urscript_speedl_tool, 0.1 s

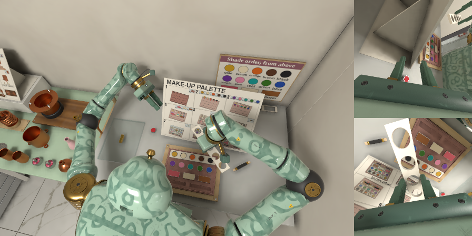R 88 745 317, -5 99 10, -87 1 -49, 35. L -129 799 553, 63 59 -51, -22 -49 -84, 36. Base. Camera 935, -4 86 52, 100 5 0

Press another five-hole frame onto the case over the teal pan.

speedl(in_tool([-0.037, 0.144, 0.211, -0.12, 0.02, -1.12]), a=5) # right
rq_move(193) # right
speedl(in_tool([-0.001, -0.006, -0.003, 0.00, 0.00, 0.00]), a=5) # left
rq_move(172) # left
set_base([0.000, 0.000, 0.00])
